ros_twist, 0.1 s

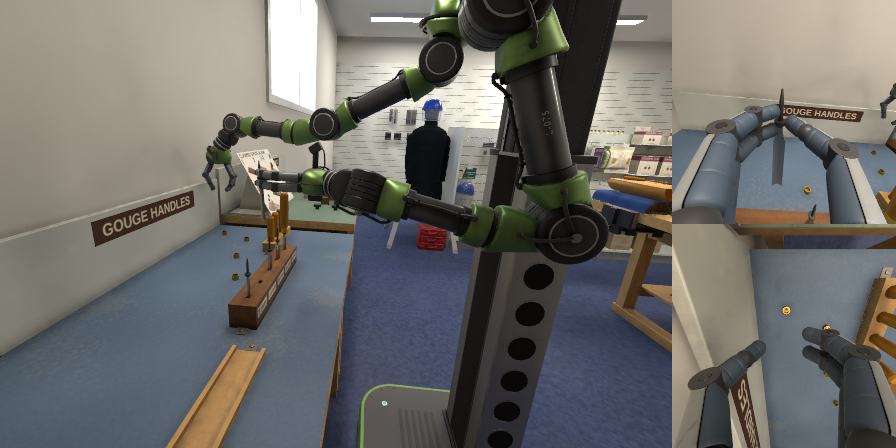R 817 -341 971, 0 0 -100, -100 -9 0, 40, tips 0 -29 145, 12 28 147, -12 28 147. L 496 122 1085, 100 0 3, 0 -100 0, 5, tips 0 9 145, 12 -13 146, -12 -12 146. Base. Camera 272 802 1185, 8 -96 -28, -99 -10 4

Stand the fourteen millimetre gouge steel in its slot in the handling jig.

right_twist: {linear: {x: 0.006, y: -0.008, z: -0.126}, angular: {x: 0.00, y: 0.00, z: 0.00}}
right_gripper: {position: 0.040}
right_thumb: {thumb_x: 0.000, thumb_y: 0.000, thumb_z: 0.000}
right_index: {index_x: 0.000, index_y: 0.000, index_z: 0.000}
right_middle: {middle_x: 0.000, middle_y: 0.000, middle_z: 0.000}
left_twist: {linear: {x: 0.002, y: 0.000, z: -0.123}, angular: {x: 0.00, y: 0.00, z: 0.00}}
left_gripper: {position: 0.000}
left_thumb: {thumb_x: 0.000, thumb_y: 0.000, thumb_z: 0.000}
left_index: {index_x: 0.000, index_y: 0.000, index_z: 0.000}
left_middle: {middle_x: 0.000, middle_y: 0.000, middle_z: 0.000}
cmd_vel: {linear: {x: 0.000, y: 0.000}, angular: {z: 0.00}}
